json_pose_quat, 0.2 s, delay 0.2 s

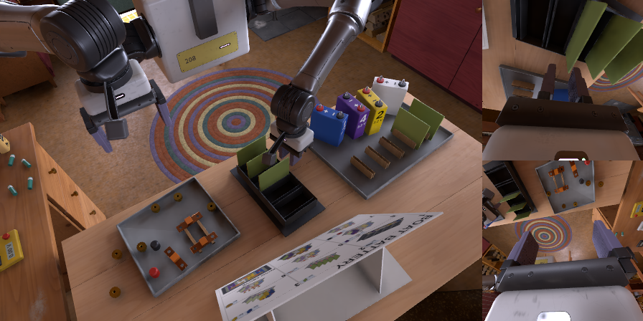R 526 -304 425, 0 0 -100, 0 -100 0, 94. L 533 11 139, 0 0 -100, -97 -25 0, 24. Base. Camera 954 -295 799, -57 23 -79, 48 87 -10
{"right": {"position": [0.526, -0.304, 0.425], "rotation": [0.000, 1.000, 0.000, -0.001], "gripper": 0.094}, "left": {"position": [0.533, 0.011, 0.139], "rotation": [0.001, 0.791, -0.611, 0.001], "gripper": 0.024}, "base": [0.000, 0.000, 0.000]}

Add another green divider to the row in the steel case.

{"right": {"position": [0.526, -0.303, 0.425]}, "left": {"position": [0.549, 0.116, 0.139], "rotation": [0.001, 0.893, -0.449, 0.002]}}
